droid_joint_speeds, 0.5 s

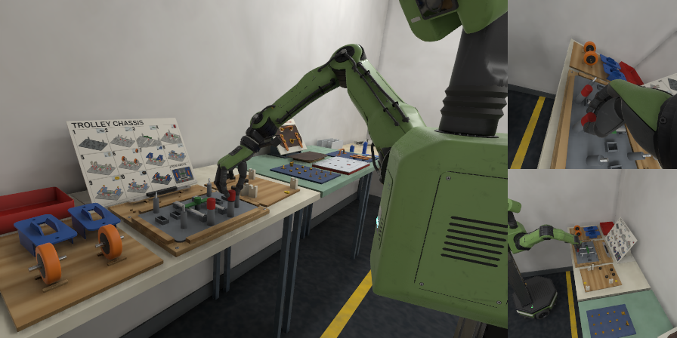R joints -30 138 107 24 105, 502 -274 100, -1 0 -100, 69 73 0, 17, tips 16 31 125, 23 63 126, 6 62 125, -10 43 56. Torso joints 579. Base. Camera 192 442 383, 31 -91 -26, -94 -34 6

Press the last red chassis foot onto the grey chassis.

[-0.02, -0.01, 0.02, -0.05, 0.01, 0.99, -0.002, 0.022, -0.010, 0.000, -0.012, -0.005, -0.002, -0.010, -0.006, 0.000, 0.000, 0.000, 0.000, 0.000, 0.000, 0.000]
